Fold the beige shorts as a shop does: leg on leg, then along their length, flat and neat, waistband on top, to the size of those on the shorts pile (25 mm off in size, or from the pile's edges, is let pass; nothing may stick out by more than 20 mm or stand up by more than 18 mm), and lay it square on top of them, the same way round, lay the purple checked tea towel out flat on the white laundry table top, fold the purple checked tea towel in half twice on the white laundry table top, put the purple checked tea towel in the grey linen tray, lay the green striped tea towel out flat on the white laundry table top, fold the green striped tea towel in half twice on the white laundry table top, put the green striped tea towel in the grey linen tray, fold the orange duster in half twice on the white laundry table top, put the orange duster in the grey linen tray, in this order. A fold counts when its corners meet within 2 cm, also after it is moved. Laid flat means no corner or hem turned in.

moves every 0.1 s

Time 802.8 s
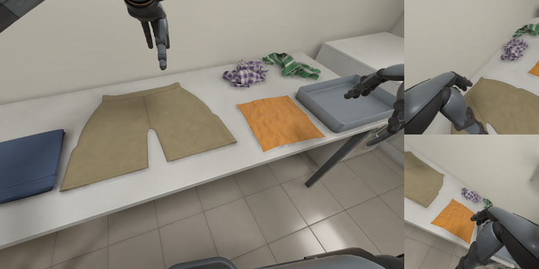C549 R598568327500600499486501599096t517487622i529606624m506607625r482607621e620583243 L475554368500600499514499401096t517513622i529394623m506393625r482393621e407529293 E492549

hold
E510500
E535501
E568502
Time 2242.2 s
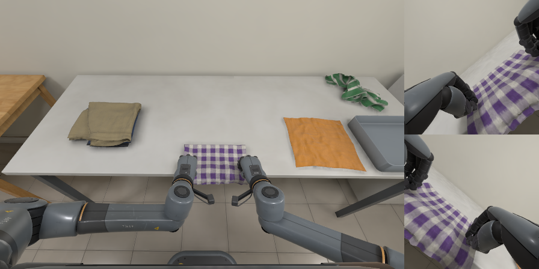C552 R539656331498591540494459591000t517542622i524554624m506554624r487553621e611598239 L491655332503592540494540409000t516458623i524446625m506447624r487447621e403602272 E500552

R504483492505500501500t500489501i501509500m500507500r499507500 L498483491506503500500t500510500i501492500m500493500r499490500
R503491491506500500500t500494501i500503500m500503500r500504500 L498491490507501500500t500505501i500498500m500498501r500497500
R503495488507500500500t500491500i501507500m500508500r499508500 L499495488507500500500t500508500i501494500m500493500r499493500
R503496486508500501500t500497500i500502500m500503500r500504500e504494488 L499496485507500500500t500503500i500498500m500497500r500498500
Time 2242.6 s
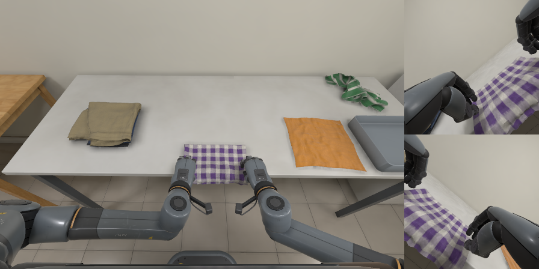C552 R541652327497587549494451587011t517533623i525561624m506561624r486560621e614596233 L491651327504587549493550413009t517466624i525441625m506441625r486440621e400600271 E500552

R502497484507500501500t500493500i501507500m500508500r499508500 L499496484507500499500t500507500i501493500m500492500r499493500
R502498484507500500500t500497500i500503500m500502500r500503500 L499497484507500499500t500502500i500498500m500498500r500498500
R502498484507500500500t500492500i501507500m500507500r499508500 L499498484507500500500t500506500i501494500m500493500r499493500
R502499485507500501500t500497500i500502500m500502500r500503500 L499499485507500500500t500502500i500498500m500498500r500498500
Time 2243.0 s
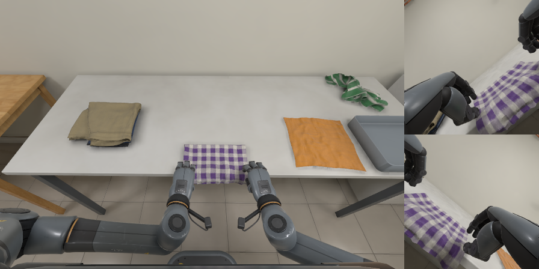C552 R542650320497581558495442581023t517527623i525567624m506566624r486567621e615593228 L490649321504581559493559419019t517471623i525435625m506435624r486435621e399602267 E500552

R502500486508500501500t500493500i501507500m500507500r499507500 L499500486508500499500t500507500i501493500m500493500r499493500
R502501487509500500500t500498500i500502500m500503500r500502500 L499502487509500499500t500502500i500498500m500499500r500499500
R502504488510500500500t500493500i501507500m500508500r499507500 L499504488510500500500t500507500i501493500m500494500r499494500e504504498
R502507487511500501500t500498500i500502500m500502500r500502500 L499506487511500499500t500502500i500498500m500499500r500499500
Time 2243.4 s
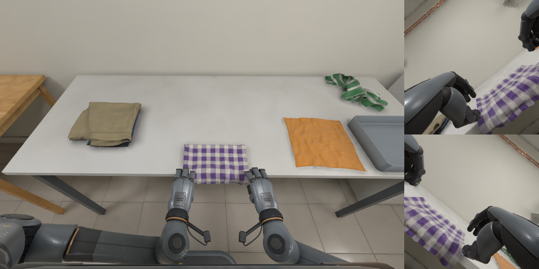C552 R542651315496571570495430571034t517522623i526572624m506573624r485573621e615593225 L490650315505571570494570429029t516476623i526430625m506430625r485430621e400604264 E500552

R502509487511500501500t500493500i501507500m500507500r499507500 L500508487512500499500t500507500i501493500m500493500r499493500
R501511488511500501500t500497500i500502500m500502500r500502500 L500511487512500499500t500502500i500499500m500498500r500498500
R501513489512500501500t500492500i501507500m500507500r499507500 L500513488512500499500t500507500i501494500m500493500r499493500
R501514490512500501500t500498500i500502500m500502500r500502500 L499514490511500499500t500502500i500499500m500499500r500499500
